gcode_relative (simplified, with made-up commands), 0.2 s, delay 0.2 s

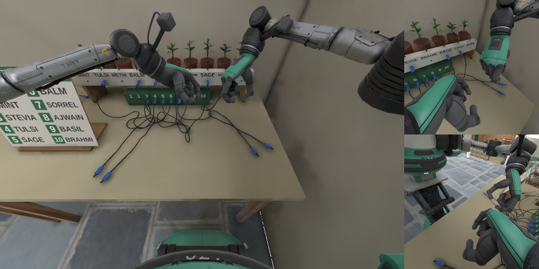R 502 -117 215, -39 -21 -89, -35 93 -7, 14, tips 17 26 107, 17 68 108, 6 43 74, -10 40 66, -21 39 59. L 492 17 225, -40 -53 -75, -91 34 25, 14, tips 17 -26 106, 17 -68 108, 6 -43 74, -10 -40 66, -21 -39 60. Base. Head 0 43. Camera 136 0 491, 64 0 -77, 0 -100 0

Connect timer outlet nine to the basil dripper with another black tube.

T1 G91 G1 X-5.5 Y-16.5 Z-27.7 A-0.5 B1.2 C0.6 S14.2
T2 G91 G1 X1.9 Y-11.1 Z-17.5 A-0.5 B-0.6 C-1.9 S14.7
